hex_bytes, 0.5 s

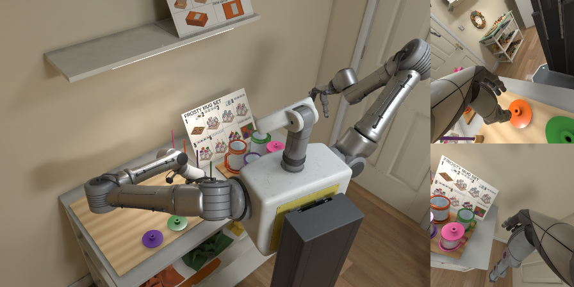R 470 933 1361, 0 100 0, -42 0 91, 104, tips 9 -10 133, 25 112 135, 7 113 135, -11 113 131. L -66 1182 1070, 4 100 3, -100 4 -4, 45, tips 14 -20 134, 25 -81 136, 7 -81 136, -11 -43 71. Base. Camera 1320, 0 64 76, 100 -1 0

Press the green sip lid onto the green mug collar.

8058007FE800800800000800800800800800800800800800800800800ACEBF690E7F581185591C800800800800800800800800800800800800800800800
